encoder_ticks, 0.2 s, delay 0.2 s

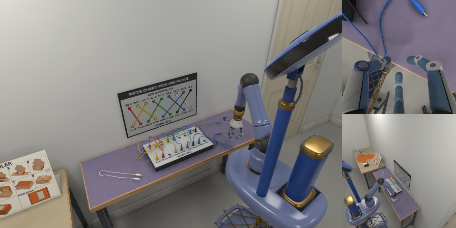R joints 14 34 -17 122 29 30 46, 399 -166 71, 2 8 -100, -17 -98 -8, 42, tips 0 -29 146, 25 14 146, -25 14 147. Torso joints 594. Base. Camera -402 878 1157, 69 -44 -57, -57 -82 -6
2212,2432,1854,3436,2374,2390,2567,42,0,-29,146,25,14,146,-25,14,147,594,0,0,2048

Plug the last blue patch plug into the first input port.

2192,2424,1852,3446,2374,2388,2585,34,0,-25,146,21,12,146,-21,12,147,594,0,0,2048
